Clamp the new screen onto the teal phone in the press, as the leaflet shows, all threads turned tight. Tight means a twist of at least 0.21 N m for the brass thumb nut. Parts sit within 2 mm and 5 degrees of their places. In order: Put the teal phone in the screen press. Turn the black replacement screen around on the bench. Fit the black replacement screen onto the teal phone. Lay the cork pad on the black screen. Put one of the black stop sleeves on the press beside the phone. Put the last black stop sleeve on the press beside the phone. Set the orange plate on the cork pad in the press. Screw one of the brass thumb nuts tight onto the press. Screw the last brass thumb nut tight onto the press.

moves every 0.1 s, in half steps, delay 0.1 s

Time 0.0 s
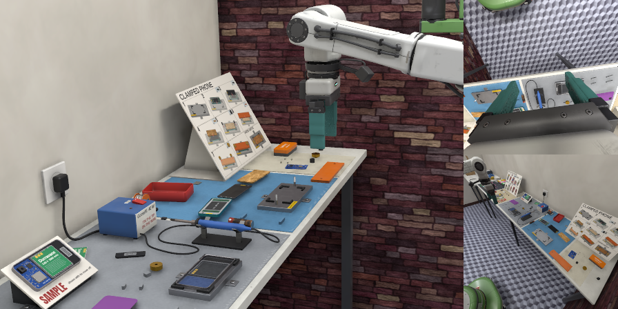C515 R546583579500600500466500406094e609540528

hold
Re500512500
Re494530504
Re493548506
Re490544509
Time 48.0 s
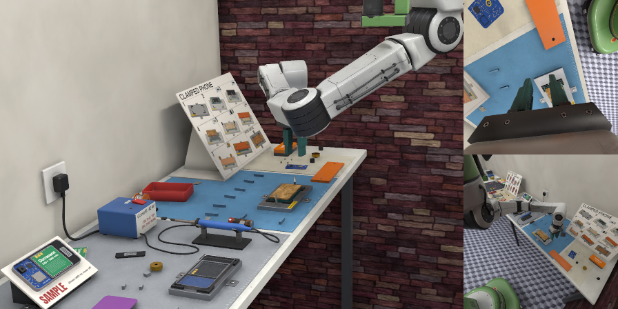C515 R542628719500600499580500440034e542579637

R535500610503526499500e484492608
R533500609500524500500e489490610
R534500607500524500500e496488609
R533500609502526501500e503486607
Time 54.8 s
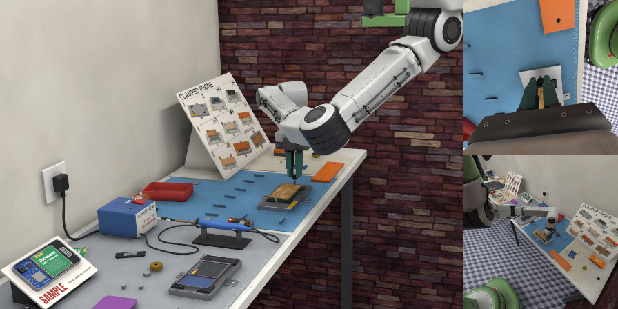C515 R540641705501600500593499463015e552588623

R500512500
R500512500
R501512498
R500512500
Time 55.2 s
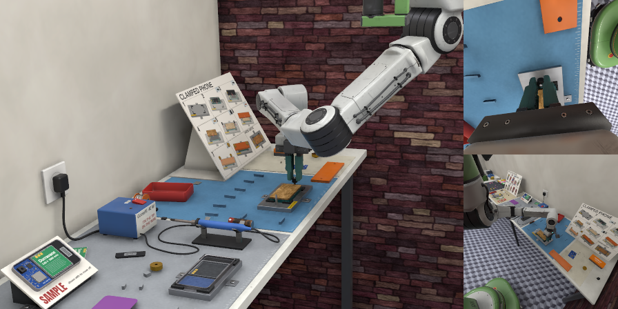C515 R539644705500600500593499463015e553589623

R500510500e500498500
R502510501
R502506501
R500504500
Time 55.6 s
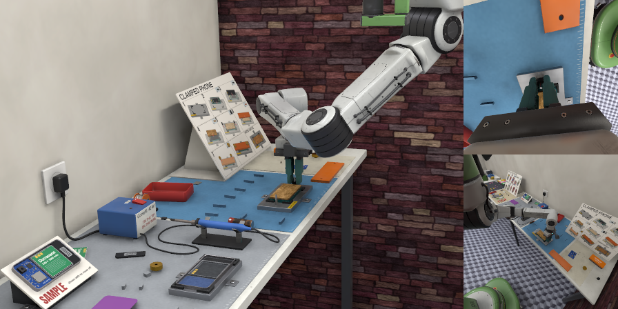C515 R539646705501600500593499463015e553589623

hold
hold
R500500500500500500512
hold
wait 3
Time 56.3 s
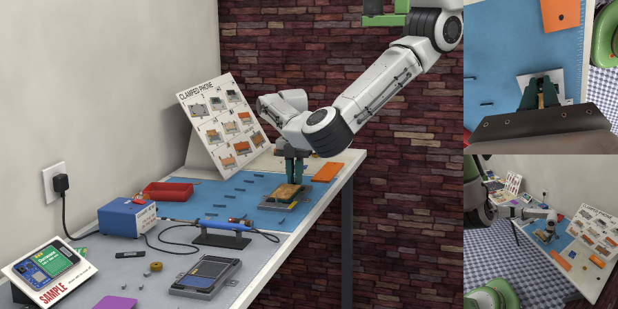C515 R540647705501600500593499463015e554589623

hold
hold
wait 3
R500486500500500500507
R501470503500502500500
